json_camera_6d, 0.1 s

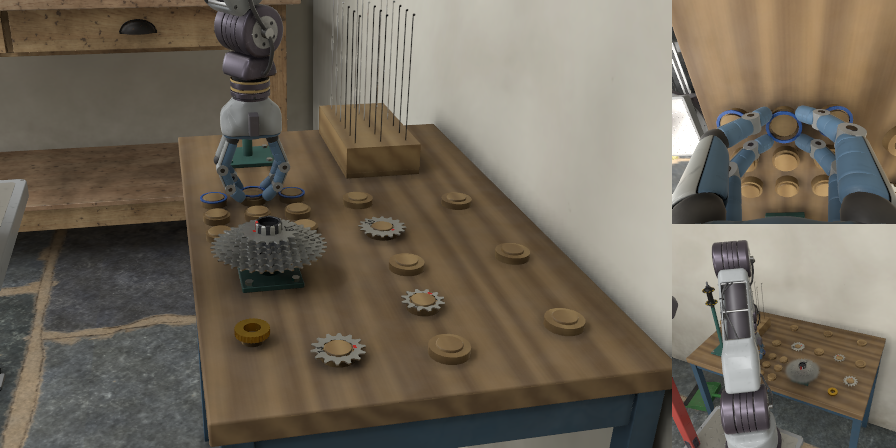R -132 -57 1288, -2 91 42, 98 -6 18, 25, tips 18 -21 146, 18 21 146, -18 21 146, -18 -21 146. Base. Camera 519, 1 -91 -42
{"arm": {"position": [-0.132, -0.057, 1.288], "rotation": [-0.189, -0.417, 0.889, 0.982, -0.062, 0.180], "gripper": 0.025, "thumb": [0.018, -0.021, 0.146], "index": [0.018, 0.021, 0.146], "middle": [-0.018, 0.021, 0.146], "ring": [-0.018, -0.021, 0.146]}, "base": [0.000, 0.000, 0.000]}

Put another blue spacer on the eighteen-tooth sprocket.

{"arm": {"position": [-0.128, -0.068, 1.267], "rotation": [-0.189, -0.425, 0.885, 0.982, -0.062, 0.180], "gripper": 0.011, "thumb": [0.018, -0.017, 0.145], "index": [0.018, 0.016, 0.145], "middle": [-0.018, 0.018, 0.145], "ring": [-0.018, -0.018, 0.145]}, "base": [0.000, 0.000, 0.000]}
